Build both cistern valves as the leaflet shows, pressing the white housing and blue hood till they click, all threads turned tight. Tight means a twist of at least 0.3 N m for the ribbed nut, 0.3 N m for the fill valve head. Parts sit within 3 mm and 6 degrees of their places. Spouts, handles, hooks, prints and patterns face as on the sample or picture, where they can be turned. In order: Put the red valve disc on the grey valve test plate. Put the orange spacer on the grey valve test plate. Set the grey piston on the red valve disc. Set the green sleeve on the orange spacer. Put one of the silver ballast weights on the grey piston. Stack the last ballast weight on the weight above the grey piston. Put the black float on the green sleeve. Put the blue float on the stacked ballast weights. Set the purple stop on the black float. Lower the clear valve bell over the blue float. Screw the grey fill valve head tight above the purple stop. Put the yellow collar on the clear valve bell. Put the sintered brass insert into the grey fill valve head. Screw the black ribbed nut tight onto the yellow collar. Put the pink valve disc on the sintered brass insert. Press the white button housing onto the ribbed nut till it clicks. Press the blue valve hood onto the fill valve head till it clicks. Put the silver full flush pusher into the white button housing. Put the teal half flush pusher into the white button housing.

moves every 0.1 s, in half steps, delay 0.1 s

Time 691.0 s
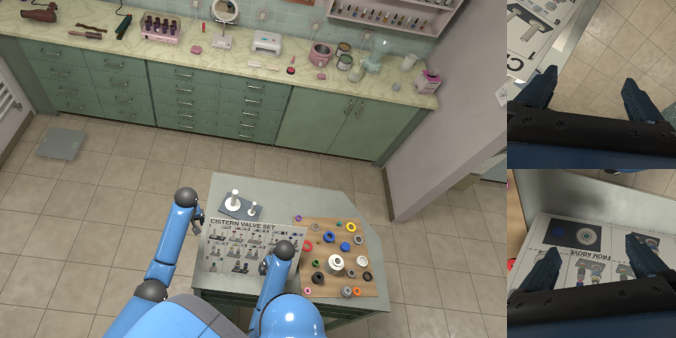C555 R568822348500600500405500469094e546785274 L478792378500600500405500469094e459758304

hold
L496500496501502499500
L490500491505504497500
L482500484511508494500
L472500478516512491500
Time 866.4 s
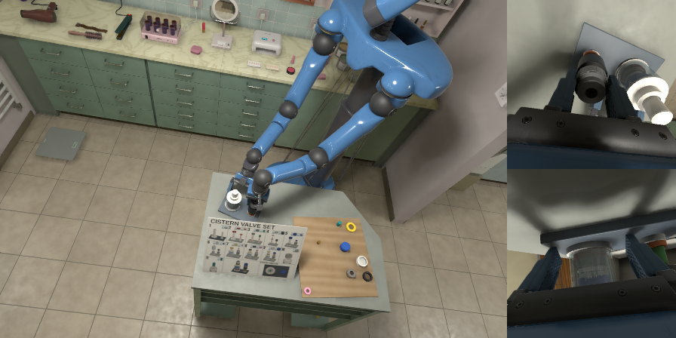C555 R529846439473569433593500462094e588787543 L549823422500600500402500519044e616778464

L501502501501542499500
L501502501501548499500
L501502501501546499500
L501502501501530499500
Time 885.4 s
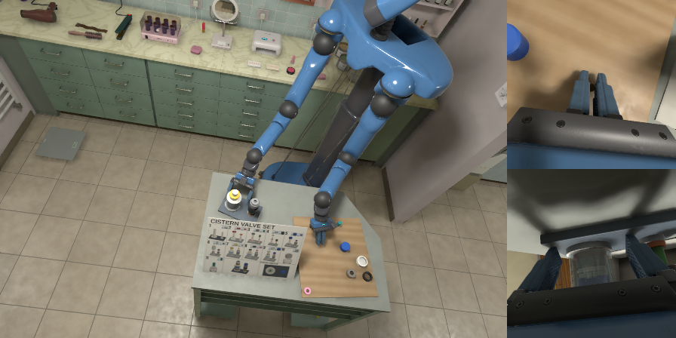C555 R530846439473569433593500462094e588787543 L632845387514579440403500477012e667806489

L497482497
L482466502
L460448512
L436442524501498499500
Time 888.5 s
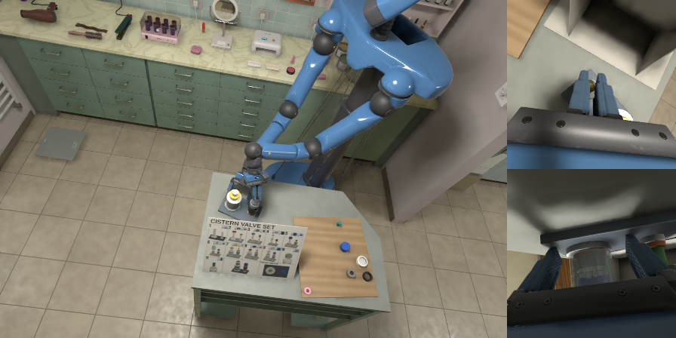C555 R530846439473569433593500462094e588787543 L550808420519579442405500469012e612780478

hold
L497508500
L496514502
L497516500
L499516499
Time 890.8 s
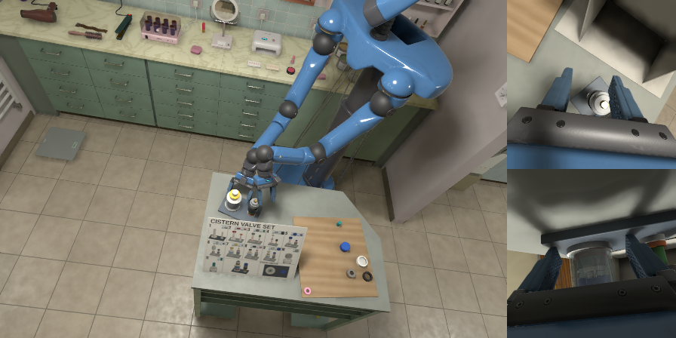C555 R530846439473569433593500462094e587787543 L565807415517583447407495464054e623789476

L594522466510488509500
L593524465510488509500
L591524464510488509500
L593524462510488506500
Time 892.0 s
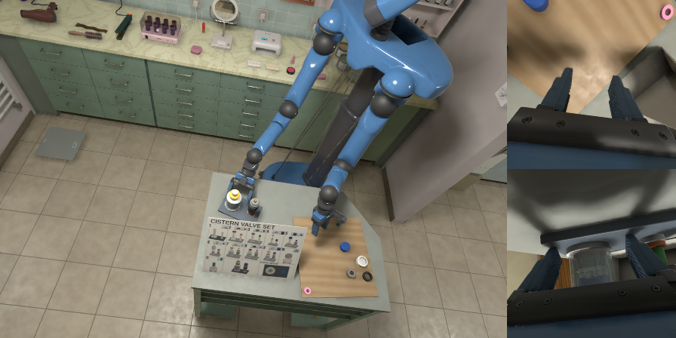C555 R530846439473569433593500462094e588787543 L628821390509596472423489438054e657800469

L586522451510488506500
L585522450510486506500
L583522448512486505500
L582520444512488505500
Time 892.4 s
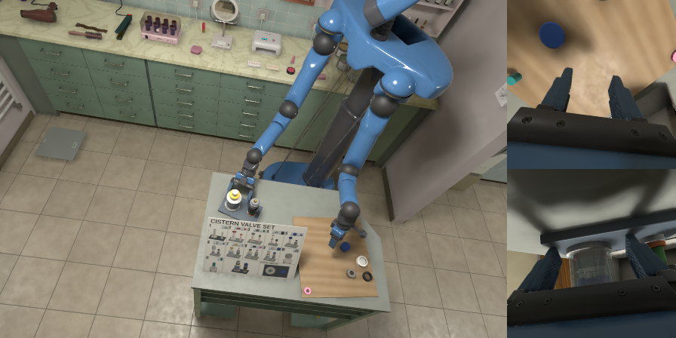C555 R530846439473569433593500462094e588787543 L650826378506598482431491428054e663798461

L582522444512488505500
L582522444510486504500
L580520443510486504500
L577520440512486505500
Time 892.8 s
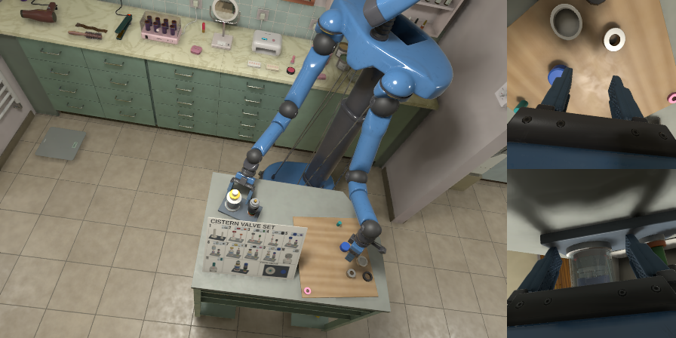C555 R530846439473569433593500462094e588787543 L666830367503599490438495422054e669792449

L577520440510488504500
L572522443509488502500
L562524451509490502500
L543524463506492502500
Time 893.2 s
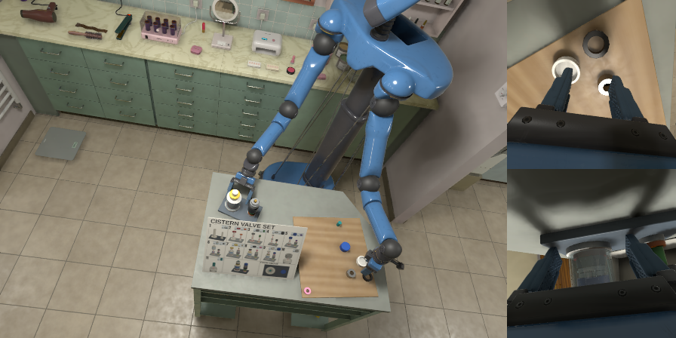C555 R530846439473569433593500462094e588787543 L683835355500600499445499417054e677781435

L527522476503494500500
L512516487
L501510493500500500500
hold
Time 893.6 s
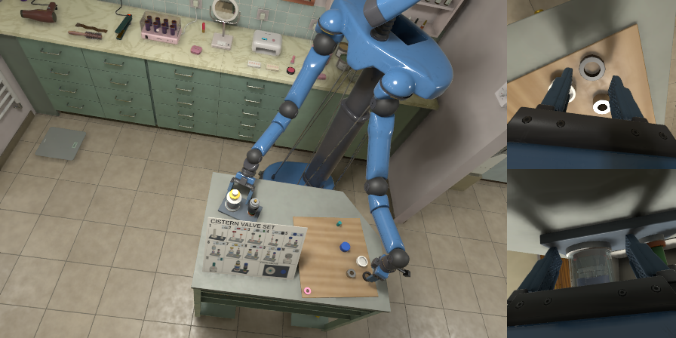C555 R530846439473569433593500462094e588787543 L687839352500600500447500415054e679777431

hold
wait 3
L497502500
hold
L496500499
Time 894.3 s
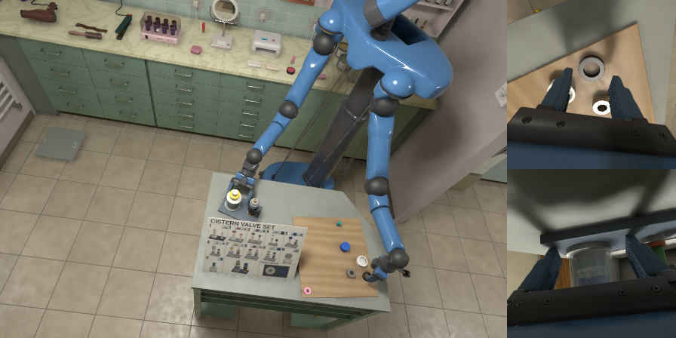C555 R530846439473569433593500462094e588787543 L687839352500600500447500415054e679777431

hold
hold
L499502499
L499508499
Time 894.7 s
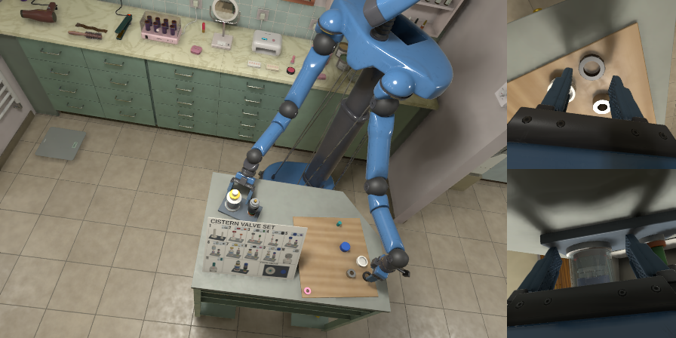C555 R530846439473569433593500462094e588787543 L686838352500600500447500415054e679777431

L499516499
L497528497
L498544496
L498546496
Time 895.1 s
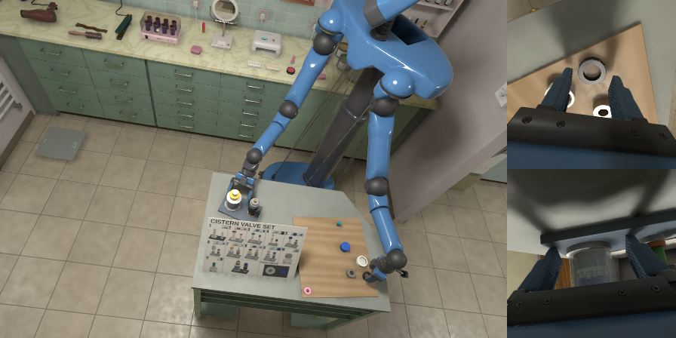C555 R530846439473569433593500462094e588787543 L687845352500600500447500415054e679776430

L498532496
L497518497
hold
hold
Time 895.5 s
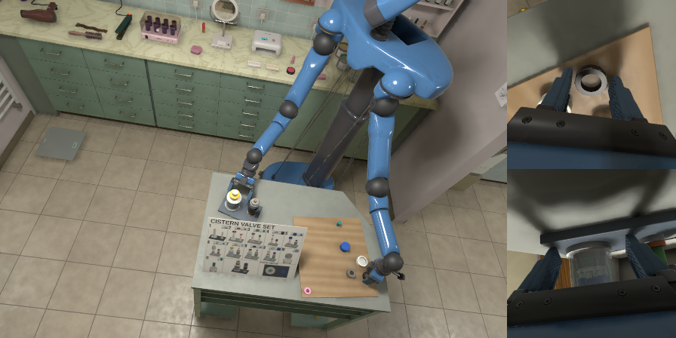C555 R530846439473569433593500462094e588787543 L687849352500600500447500415054e679775429

L499500499499500499494
L499502499
hold
L497500497501500499494
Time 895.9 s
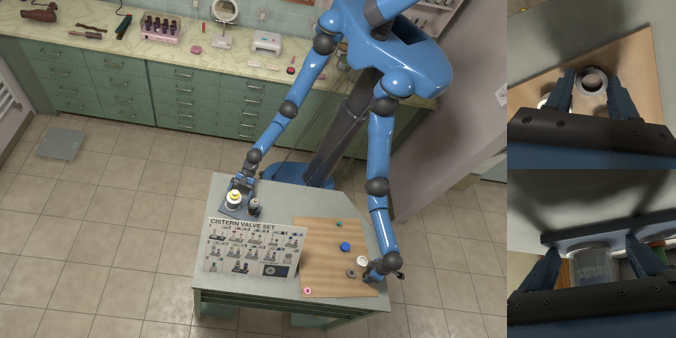C555 R530846439473569433593500462094e588787543 L687849352500600500447500415048e679776430

hold
L499502499500500500494
L499502499
L499502499500500500494
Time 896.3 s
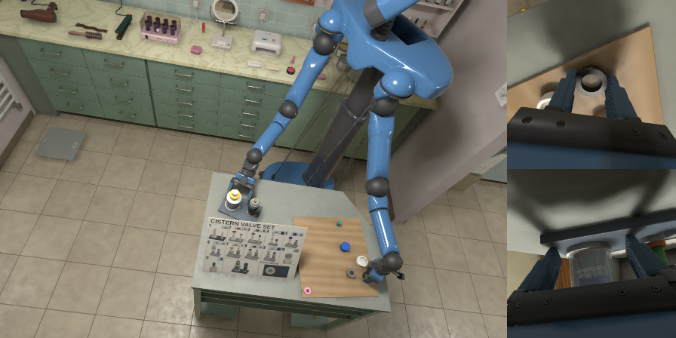C555 R530846439473569433593500462094e588787543 L687849352500600500447500415043e679776430

L497498497
L497490497
L494476500
L484452509497496500500
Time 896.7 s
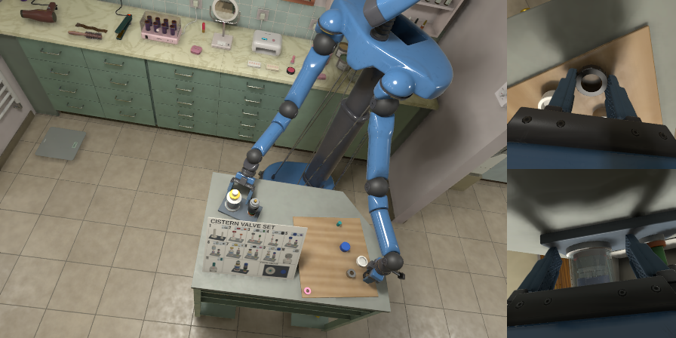C555 R530846439473569433593500462094e588787543 L686845352500600499447499415043e679777431

L469436520494494500500
L448436534493490499500
L432442546493486499500
L422454554493486502500
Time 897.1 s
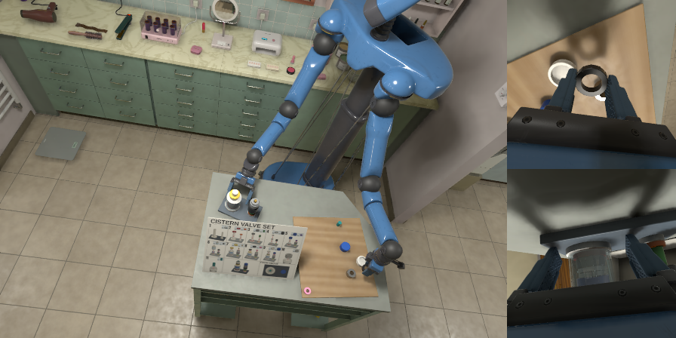C555 R530846439473569433593500462094e587787543 L674831361501600493455494411043e674787442

L418466556492484503500
L416474559490484505500
L414478560490484505500
L414482560492482506500
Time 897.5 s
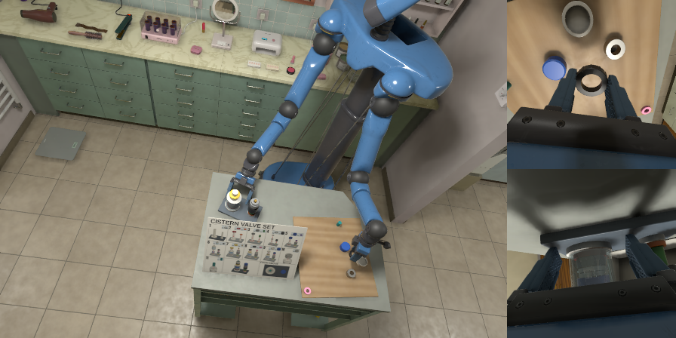C555 R530846439473569433593500462094e587787543 L659825372499599485465486408043e668796455

L411486560492482509500
L411486560494484510500
L411486560494484510500
L411486558495484512500
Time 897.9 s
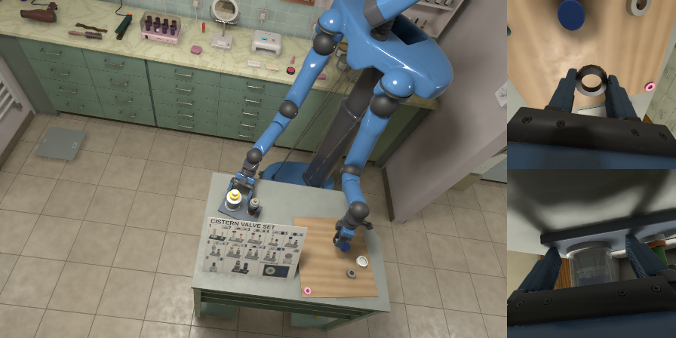C555 R530846439473569433593500462094e587787543 L640821386494598479478478405043e663801467

L411488558497484513500
L410488556498484514500
L407486556499484516500
L408486555501484514500
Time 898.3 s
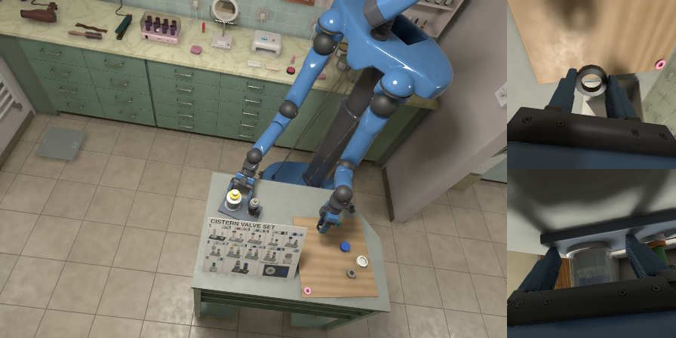C555 R530846439473569433593500462094e588787543 L618817401486596475495474404043e660803474

L407486554504484514500
L405486552506486514500
L404486551506486514500
L404486548508484512500
